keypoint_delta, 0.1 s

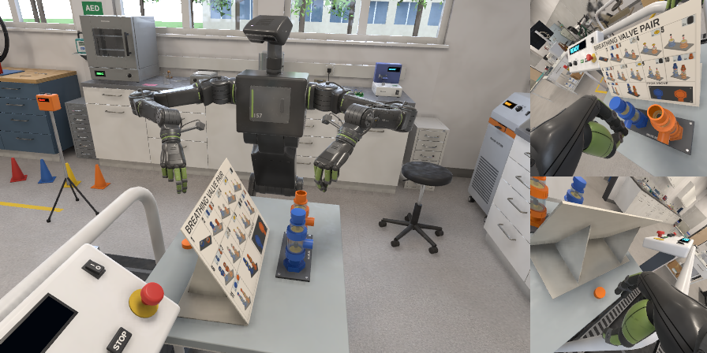R -265 516 1019, -1 100 0, 31 0 -95, 61, tips 15 9 125, 24 84 125, 6 86 125, -10 40 66, -21 39 59. L 184 452 902, 1 100 -1, 77 0 63, 0, tips 14 -47 119, 22 -46 124, 9 -51 126, -10 -42 60, -21 -40 54. Base. Camera 692, 1 43 90, 100 -3 0

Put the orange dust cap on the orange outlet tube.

R506536465506500482499499516t500509500i500495500m500495499r500501499l500500499 L535500533499499502499499502t501492495i502502499m494507497r500499497l500499498
